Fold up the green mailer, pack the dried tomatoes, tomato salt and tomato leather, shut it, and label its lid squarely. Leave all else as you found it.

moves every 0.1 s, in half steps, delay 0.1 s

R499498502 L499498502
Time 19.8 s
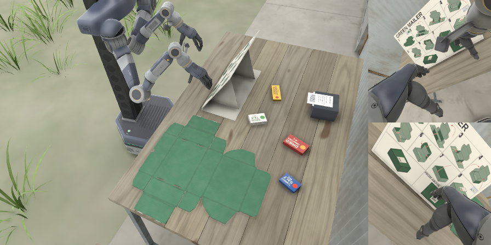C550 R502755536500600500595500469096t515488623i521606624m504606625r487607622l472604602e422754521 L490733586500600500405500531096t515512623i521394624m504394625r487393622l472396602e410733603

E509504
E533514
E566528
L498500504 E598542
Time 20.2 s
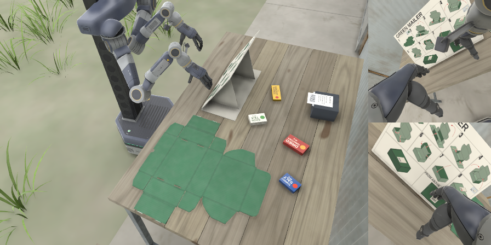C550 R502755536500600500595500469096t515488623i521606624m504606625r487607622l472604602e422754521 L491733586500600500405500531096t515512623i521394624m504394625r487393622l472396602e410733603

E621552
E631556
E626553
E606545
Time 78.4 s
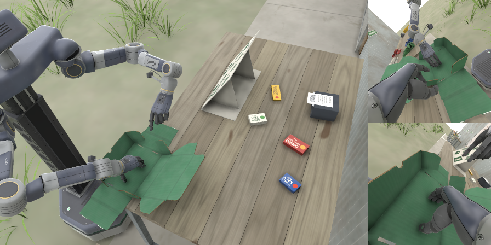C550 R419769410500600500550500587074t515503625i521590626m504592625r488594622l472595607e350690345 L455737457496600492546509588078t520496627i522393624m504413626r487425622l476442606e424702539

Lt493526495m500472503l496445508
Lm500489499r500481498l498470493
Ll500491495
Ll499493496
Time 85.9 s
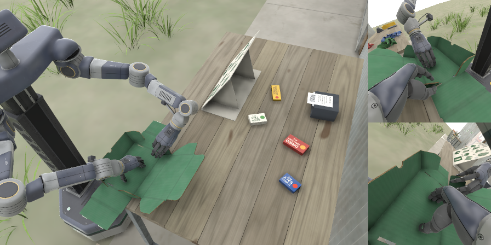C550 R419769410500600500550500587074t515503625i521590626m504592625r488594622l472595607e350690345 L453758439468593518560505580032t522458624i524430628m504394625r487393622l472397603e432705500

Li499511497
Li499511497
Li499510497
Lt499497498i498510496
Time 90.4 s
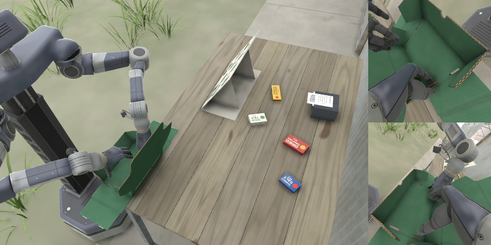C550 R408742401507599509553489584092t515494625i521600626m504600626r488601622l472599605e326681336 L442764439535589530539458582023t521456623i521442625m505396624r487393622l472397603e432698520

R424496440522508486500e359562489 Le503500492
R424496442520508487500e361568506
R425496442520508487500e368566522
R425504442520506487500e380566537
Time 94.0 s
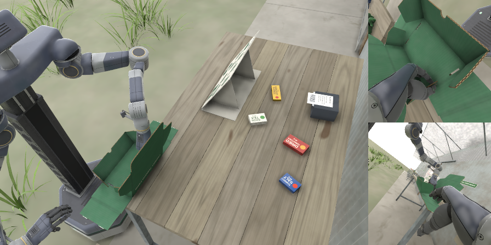C550 R355767358543574552547433557092t515494625i521600626m504600626r488601622l472599605e282747377 L441764439535589530538457582022t521456623i521442624m505396624r487393622l472397603e432698520

R500544500504498495500e534520510 L502512508499498503500
R500586496510498493500e528508493 L504518507494498505500
R503604496511500490500e528500479 L504520507491500509500
R508600503511500490500e532498475 L505522509491500509500
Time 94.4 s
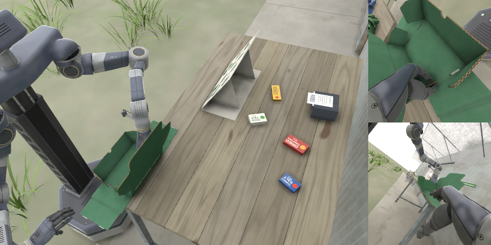C550 R355779358546569556544428554096t515489623i521605624m504605626r488605622l472600604e289749376 L441765440532591525539463584021t521456623i521442624m504398625r487393622l472397603e431701524

R528576515506500495500e535500480 L505524509490500507500
R548544525504500498500 L506524508490500507500
R557508529504500498500
R556478526503500496500
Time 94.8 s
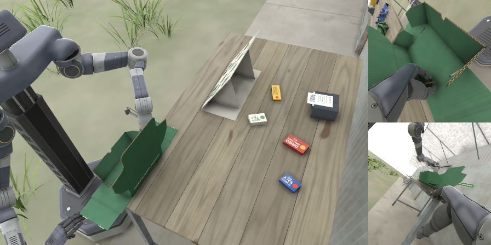C550 R363793362548564560540423549096t515489623i521605624m504605626r488605622l472600604e297750374 L441767440526595515541475588019t523455622i521442624m503400624r487393622l472397603e428705529

R538450517504500495500
R521430510508502494500
R524426503512502494500
R534432505515500495500e504500495
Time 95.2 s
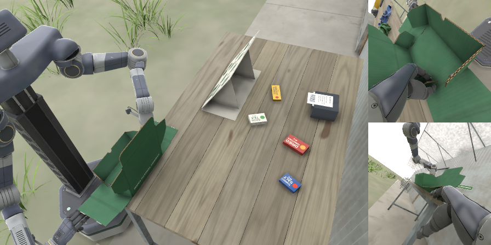C550 R372779365552558563537418544096t515489623i521605624m504605626r488605622l472600604e297752378 L441767440526595514541475588019t523455622i521442625m503400624r487393622l472397603e428705529

R528448515521498503500
R515462526530496511500m499502499
R511468530533496517500 L504518503504500500500
R509468531531498518500
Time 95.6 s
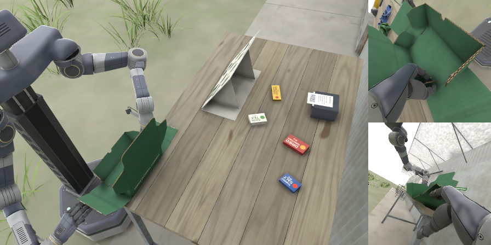C550 R376769370546547575542414528096t515489623i521602625m504606625r488606622l472600604e298753379 L441767440526595515541475588019t523455622i521441625m503400624r487393622l472397603e428706529

R507470532531498518500i500503499 L505516504
R506472530531496518500i500504498
R507474532531496518500m500499500e498510528 L505516504
R508476534531496518500i500504498
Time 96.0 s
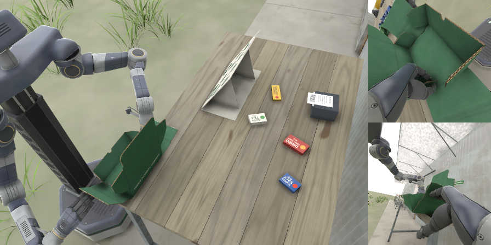C550 R377763377539535585552415511096t515489623i521602625m503606625r488606622l472600604e298756386 L441767440526596514541476588019t523455622i521441625m503400624r487393622l472397603e428706529

R509478536531496518500i500506498
R508480538531496518500i500507498
R511480539531496516500i500506498
R513480543529496517500i500504498
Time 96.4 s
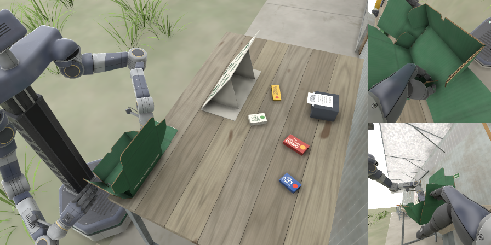C550 R378757385533518593563422493096t515489623i521605624m504605625r488606622l472601604e300759397 L441767440526596514541476588019t523455622i521441625m503400624r487393622l472397603e428706529

R518486549530496519500i500501500l500503498e546516591
R521490554529498517500i500498501m501501501
R520494553520510508500e578496622
R517492543509524500500e578482622
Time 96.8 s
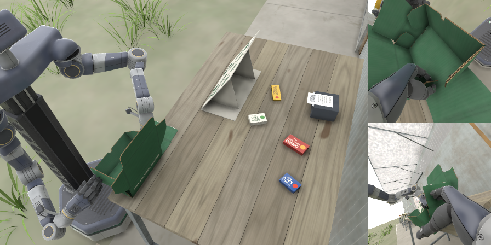C550 R382753396532502595571434477096t515489623i521606624m504606625r488606622l473600604e313761420 L441767440526596514541476588019t523455622i521441625m503400624r487393622l472397603e427706529

R514494536502530495500e559472602
R509496527498530492500e535472578
R506498517497518495500e514482545
Re500496513
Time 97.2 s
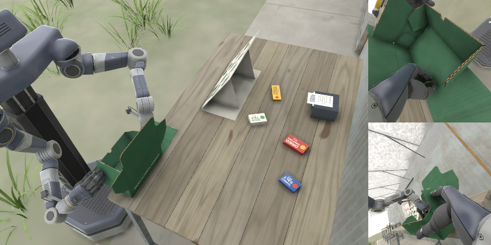C550 R385752402552498585562432461096t515489623i521605625m504606625r488606622l473600604e323755438 L441767440526596514541476588019t523455622i521441625m503400624r487393622l472397603e427706529

Rm500499500
hold
Rt500508501i500496501m500495500r500496500l499495502
R504498498t500516501i500488501m500488500r500489500
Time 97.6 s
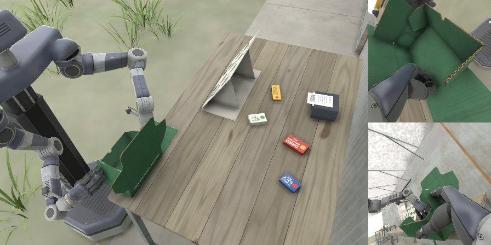C550 R385752402553498585561432461096t515489623i521604625m504606625r488605622l473600604e322755438 L441767440526596514541476588019t523455622i521441625m503399624r487393622l472397603e427706529

R505498497497500499500m500488500r500489500l500494503e487504493
R506498499497502499500t500504500i501492499m500487500r500488500l500497501e484504495
R505500502t500501500i500504499m500498500r500494500l500501500e486502498
R507500501499500498500t501518500i500496501m500495501e487504496
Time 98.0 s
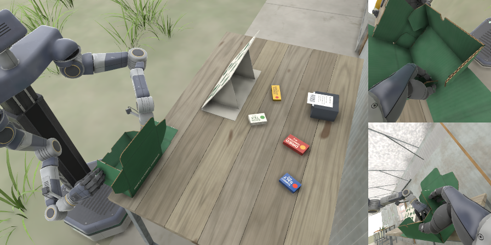C550 R386751402554499584560431460077t515502624i521591626m504596625r488595621l473591608e320756437 L441767440526596514541476588019t523455622i521441625m503400624r487393622l472397603e427706529

R507498501498500496500t502536496i499485501m500490501r499495500l499500500e487504491
R512496501494498492500t503545490i500477500m500487500e482508482
R513496500492496488500t502528493i500486500m500490500l500499500e479512472
R513496500493496486500t500506498i500493498m500489499r500498500l500498501
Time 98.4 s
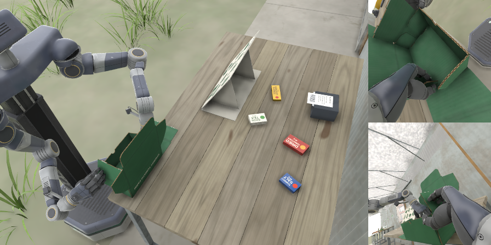C550 R388751401554498584556426463022t518544618i521575626m504588625r487590621l472591608e317757433 L441767440526596514541476588019t523455622i521441625m503400624r487393622l472397603e427706529

R512498501492494484500t497472507i500503499m499490500r500488500l500494501
R511500499492494484500t497459506i501515499m499500500r500497500l500498501
R509504500494496488500t497458503i501516500m500505501r500502500l500502500
R501502502502502504500t492459499i500510500m500508501l501501500 L500500500500500500500
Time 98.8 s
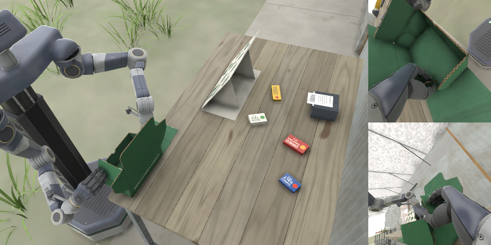C550 R389749400551496586549419468040t524527623i521582625m504582625r487584621l472589609e313760425 L441767440526596514541476588019t523455622i521441625m503400624r487393622l472397603e427706529

Rt487461497m500507501l501501500
Rt484470495 L503506501
Rt481480495m500503500 Lm501494500
Rt479487496 Lm501495500
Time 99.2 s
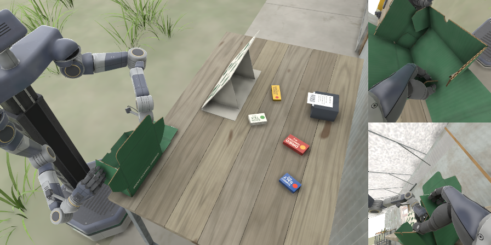C550 R389749401552496586552422466081t530494623i521589625m504590626r487589621l473590609e315759429 L441766440526596512541478588020t523454622i521441625m503398625r487393622l472397603e427706530

Rt478491497
R507512496495500498500t476494497 L504516500510500502500
R511516495t474496497m500499500 L508526503514502502500m501496500
R514518493491500491500t473500497 L510528502514502502500
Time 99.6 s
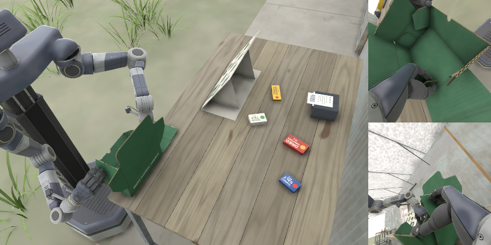C550 R388749401551497586552422466083t531493622i521589625m504592625r487590621l473591609e315759429 L441766440526596514541476588020t523454622i521441625m503398624r487393622l472397603e428706529

R516516492489498483500t471501497m500497500 L508524503
R520512494488494477500t471502497m501496500
R521508498485492471500t471503497m501495500
R517506503488494477500t472504496
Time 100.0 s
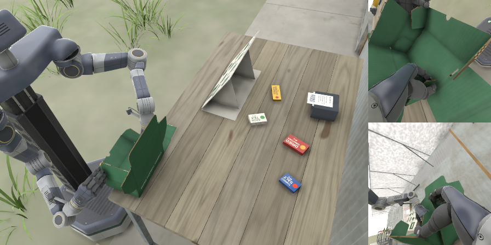C550 R390750399548497588545415473081t522494622i521589625m504592625r487589621l473591609e309761414 L443767440526595516541474588017t523454622i521441625m501404624r487393622l472397603e428706528

R513506504t472505496m500495500
Rm499500500
Rt480503497
Rt485503497 Lm502491501
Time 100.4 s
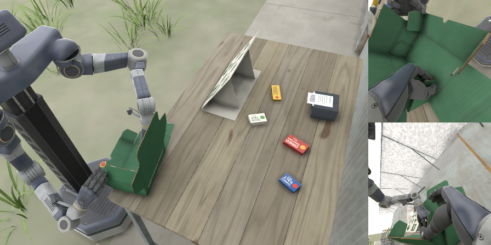C550 R391750399546498589541412477075t505498620i521589625m504588625r487589621l473591609e308761410 L443767440526595516540474588017t524455622i521441625m501405624r487393622l472397603e428706528

Rt491502498m500501500
Rt493502499
R504504503t494496499i500504500m500505500r500504500l500503499
R504502494502496504500t497489499i500511500m500512500r500511500l500510496
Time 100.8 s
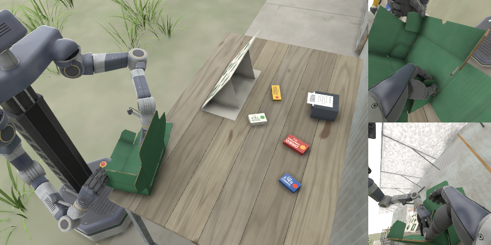C550 R391750399546498589540412477076t504498620i521589625m504589625r487589621l472591608e308761410 L443767440526595516541474588017t524455622i521441625m501405624r487393622l472397603e428706528

R502498481505492515500t499490500l500511495 Lm502493501
R501496475508490521500t502495501i500507500r500507500
R499496476509490522500t505500502r499505500
R502498477507488523500t507501502r498505500l500499500
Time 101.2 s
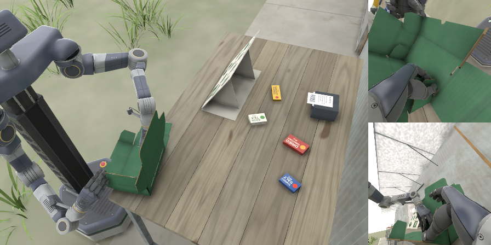C550 R391750396541499591552418476096t504489621i521600626m504600625r489598622l472602604e307761407 L443767440526595516541474588016t524454622i521441625m501405624r487393622l472397603e428706528

R507500474508490525500t508503502l500498501
R511504472508490525500t507503502r497503500
R511506474506490526500t505503502r496502499l500499501e487492448
R514508479507488528500l500500501
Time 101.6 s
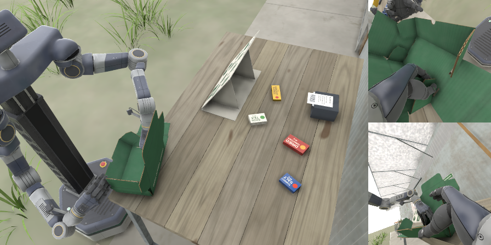C550 R392750390533501594569432477093t514492624i521601626m504600625r490601622l472601604e305760398 L443767439526595516541474588017t525454622i521441625m500404624r487393622l472397603e428706528

R516512483508490525500r495502499
R513510491505494518500r496502500
Rr496502500
hold
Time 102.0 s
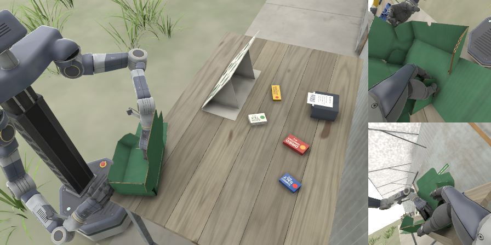C550 R394752387528501596578441478092t515493625i521601626m504600625r489601622l473599605e304759392 L443767439526595516540474588016t525454622i521441625m500404624r487393622l472397603e428706528

R503502501501498502500
Rr495502500
hold
hold
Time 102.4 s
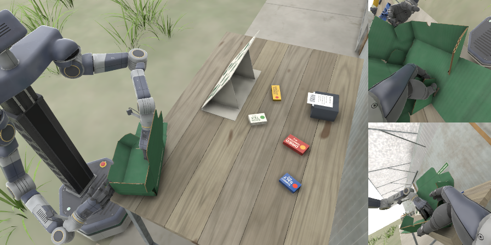C550 R394751387528501596578441478092t515494625i521601626m504600625r488601622l473599605e304759392 L443767439526595516540474588016t525454622i521441625m500404624r487393622l472397603e428706528

R492502502
R475502499
R465502489r497499500
R460500475r499497500
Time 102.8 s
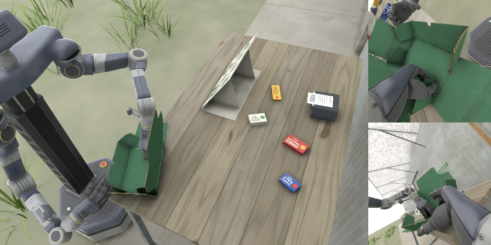C550 R390752386528501596578442478092t515494625i521601626m504600625r484604621l473599605e303759395 L443767439526595516541475588016t525454622i521441625m500404624r487393622l472397603e428706528

R462500465r501497500
R465500462r502498500
R476498474r502499500
R491498491r503500500
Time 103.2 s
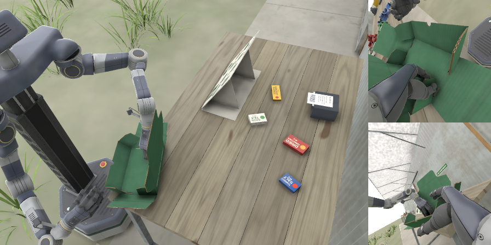C550 R382752379528501596578442478092t515494625i521601626m504600625r485601621l472599605e302759393 L443767439526595516540474588016t525454622i521441625m500404624r487393622l472397603e428706528

hold
hold
R482518478498508496500 L497516508504502507500
R465536453498514492500e489494483 L499516507499500512500
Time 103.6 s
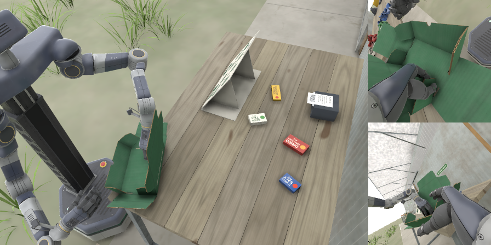C550 R381753377530501595577441477092t515494625i521601626m504600625r488601621l473599605e301758393 L443767439525596515541476588016t525454621i521441625m500404624r487393622l472397603e428706528

R458540443497516490500e487490475 L501514506496500513500
R458540445497516490500e493490472 L500510504495502512500
R458540445497516490500e495488469 L502508504492500511500
R463536449495516491500e497488463 L504506503492500511500
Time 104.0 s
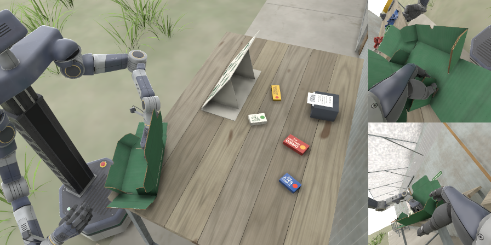C550 R371764362543500590568434467092t515494625i521601626m504600625r488601621l473599605e299756386 L443768440515599507542488590018t525453621i521441625m503400625r487393622l472397603e425710531

R477522469497510495500 L505504502490500512500m500498500
L505502502490498512500m500499500
hold
L502504504499500503500
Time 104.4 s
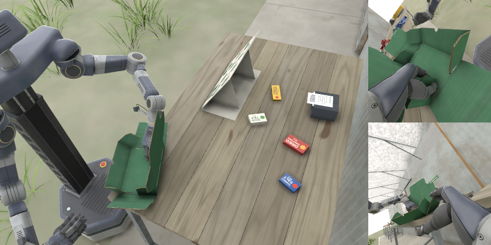C550 R370765360546500589566433466092t515494625i521601626m504600625r488601621l473599605e299755384 L443768439509600502541495591018t525452621i521440625m503398625r487393622l472397603e424713532

hold
R498500501
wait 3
R498500501
hold
hold
Lm501493500r499490496
Lm501489498r499489496
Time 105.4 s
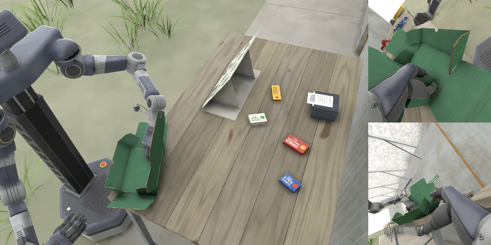C550 R369765359546500589566433466092t515494625i521601626m504600625r488601621l473599605e299755383 L443768439509600502541495591018t525452621i521440625m503398625r487393622l472397603e424713532

Lm501489498r499489496
Lm500489497r499493497
Lm500489496
Lm500491497
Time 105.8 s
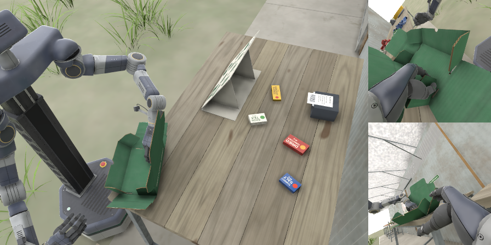C550 R369765359546500589566433466092t515494625i521601626m504600625r488601621l473599605e299755383 L443768439509600502541495591027t525452621i521440625m504381622r486379616l472397603e424713532

Lm500493498r500499499
hold
hold
L499504498514500497500
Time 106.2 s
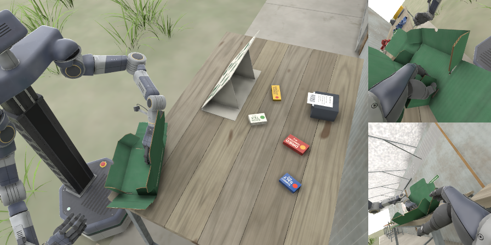C550 R369765359546500589566433466092t515494625i521601626m504600625r488601621l473599605e299755383 L443768439509600502541495591030t526452621i521440625m504374620r486378615l472397603e424713532

L498506496527500491500e530458462
L498508496529500490500
L499508498523500493500
L498516501521500494500m500498501
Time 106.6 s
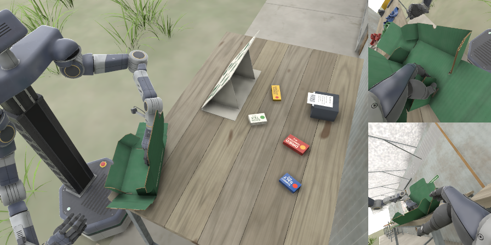C550 R369765360546500589566433466092t515494625i521601626m504600625r488601621l473599605e299755383 L443767439515597517540479589031t525453621i521440625m504373619r486378615l472397603e429706525

L497522499524500494500m499501503
L496526497522508495500m498504504
L495530498519516497500m497504504
L494532496517520498500m496504504
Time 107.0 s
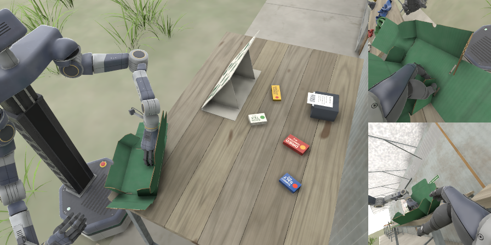C550 R369765360546500589566433466092t515494625i521601626m504600625r488601621l473599605e299755383 L444766438518596520544474586031t525454622i521441625m503374619r486378615l472397603e430704522

L492532497517520498500m498504504
L491532496519520497500
L492530497521522496500
L491530496521522496500e512488458
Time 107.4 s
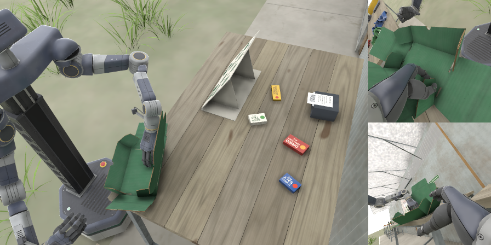C550 R369765360546500589566433466092t515494625i521601626m504600625r488601621l473599605e299755383 L444766436521596517554475580030t526454622i521441625m498377621r485378615l472397603e431705520

L488532495521522496500e511490456
L486532494521522496500e510492457
L484532495521522496500e510490457
L483532497521516496500e509494460
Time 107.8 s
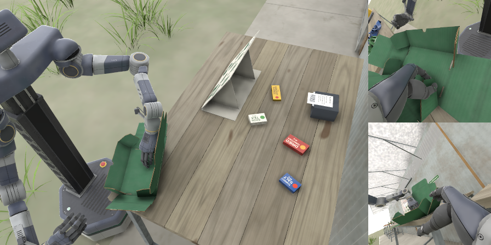C550 R369765360546500589566433466092t515494625i521601626m504600625r488601621l473599605e299755383 L444766434524596513565474572027t528454622i520442625m495383622r483379616l472397603e432704517

L485532501
hold
hold
R513480503487494500500t500507500i500492500m500492500r500491500l500493503 L487530505514506502500
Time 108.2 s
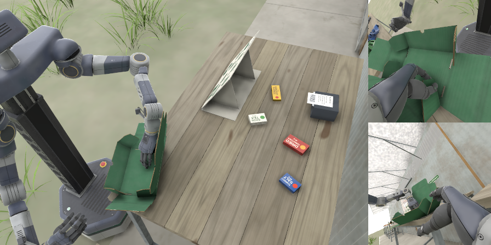C550 R370765360545501589566433467092t515494625i521600626m504600625r488601621l473599605e299755383 L444766434524596513566474571027t528454621i520442625m495384623r483379616l472397603e432704517

R529458508472486498500t500510500i500489500m500488500r500487500l500489504 L488530504509506504500
R534450510468484498500t500510499i500490499m500488500r500487500l500489503 L496526505507504505500
R534450510469484500500t500509499i500491499m500488500r500487500l500488501 L500522504505502504500
R535450511469486500500t500510500i500489500m500488500r500488500 L502520504501502506500m507489495
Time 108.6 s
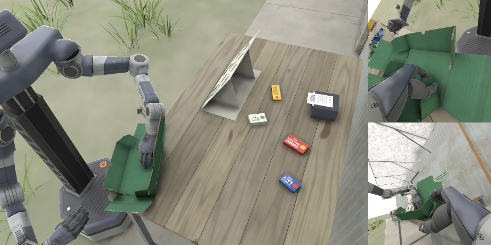C550 R377755362534523591569428493063t515507624i521586625m504584625r488583621l473581611e300753377 L443767434518598508567482572027t529453621i520441625m499380623r485378615l472397603e430707518

R533450512468486498500t500512500i500489500m500490500r500495500l499495498e503476458 L503516505498502505500m507489495
R533450512468486498500t500504500i500495500m500495500r500495500l499500499 L505512504496502506500m507489495
R534452514468486498500t500503500i500496500m500497500l500500499 L508508503493500508500m503493496
R536454518468486498500t500499500i500499500m500499500 L509506504491498509500t492489495m500496498
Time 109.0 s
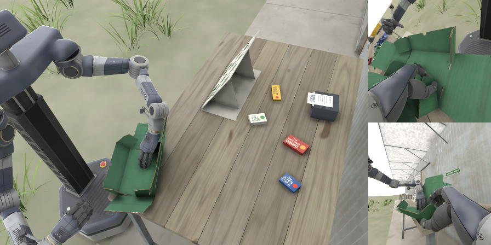C550 R383746364526543587567428516048t515514624i521578625m504577625r488577621l472579609e301747368 L443768434512599503568489572032t529451620i520442625m507367617r486378615l472397603e429710519

R537458519469486500500t501508499i500495499m500497499 L509506504490498507500i500508497m498499500
R538464521469484500500t500503500i500499500m501500500 L506508504493500504500
R540472525468484498500t500507499i500496500m500498500l500500501 L504508503
R542480530468486498500t500499500i500501500m500501500e530466462 L504508503
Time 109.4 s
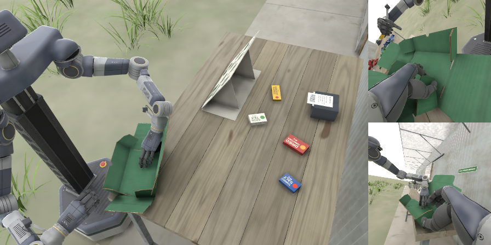C550 R391739368516563576564435541041t515519624i521575625m504575625r488577621l473579609e307740358 L444768434509600499568495574031t529450619i520441624m505366617r486378615l472397603e428712521

R545486535468486498500i500501500e532466466
R544492538468486498500e538466469
R546498542469486500500
R548498541469486500500
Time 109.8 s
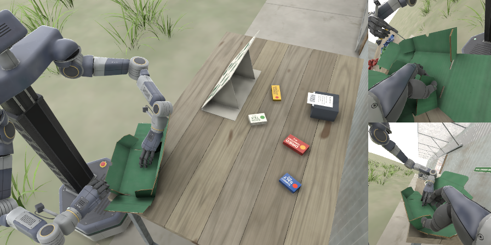C550 R401738376508580559558448563043t515518624i521575625m504576625r488577621l473578610e316733351 L444768434509600499568495574031t529449619i520441624m505366617r486378615l472397603e428712521

R548498541468484498500
R548500541468484498500
R547500543468486498500e555458485
R546498542468486498500e559454488
